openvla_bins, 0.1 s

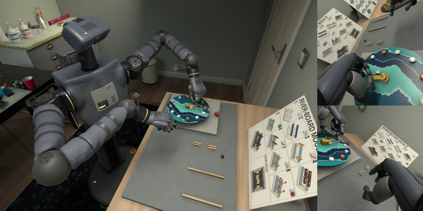R 42 105 823, 34 67 66, 94 -27 -21, 20, tips 18 28 117, 15 83 129, 6 44 74, -10 40 66, -22 39 60. L 192 -21 1009, -3 81 58, -32 -56 77, 0, tips 18 -39 106, 19 -57 109, 6 -43 74, -9 -40 65, -22 -39 59. Base. Camera 742, -5 -77 -64

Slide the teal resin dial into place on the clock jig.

128 128 128 128 128 128 185 128 128 128 128 128 128 128 128 128 128 128 128 128 128 128 128 128 128 128 128 128 0 128 128 128 128 128 128 128 128 128 128 128 128 128 128 128 128 128 128
